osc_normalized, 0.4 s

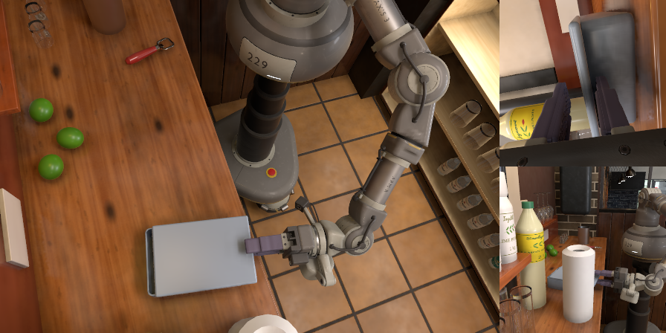R 583 165 60, 55 -83 -2, -1 2 -100, 30. Camera 759 147 834, -40 -7 -91, -43 90 12

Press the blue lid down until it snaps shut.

[-0.057, 0.083, 0.010, 0.000, 0.000, 0.000, 0.35]
